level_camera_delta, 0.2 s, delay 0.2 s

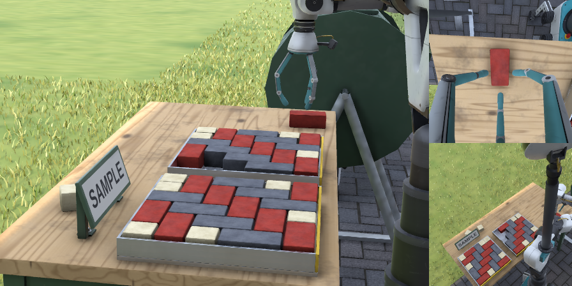R 252 449 1991, 0 100 0, -59 0 -81, 66, tips 0 -39 199, 34 19 200, -34 20 199. Base. Camera 518, 0 28 96, 100 -2 0

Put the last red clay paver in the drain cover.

R499504500500500500501t500500500i500500500m499501500
